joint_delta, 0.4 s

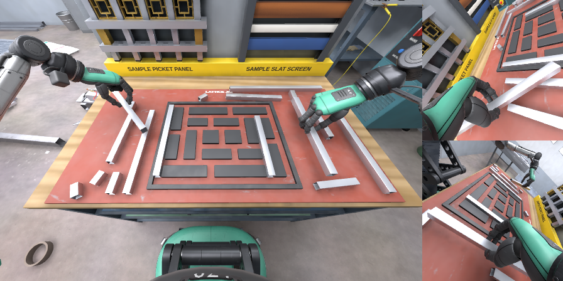R joints 82 78 -69 98 120 -77 -74, 473 -319 78, 0 -1 -100, 2 100 -1, 15, tips 15 30 125, 24 61 126, 6 61 126, -10 43 56, -22 42 51. L joints 55 54 -24 87 82 -78 -36, 593 319 77, 0 0 -100, -65 76 0, 16, tips 15 -33 123, 24 -63 125, 6 -64 124, -10 -42 56, -22 -42 51. Torso joints 143. Base. Head 0 41. Camera 194 0 426, 55 0 -83, 0 -100 0

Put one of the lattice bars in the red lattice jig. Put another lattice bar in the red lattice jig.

R532431456541459564593485t502514496i499492498m500494498r500500500l500500500 L475495452679320550871485t501489497i499505498m500505498r500500500l500500500 B500500500
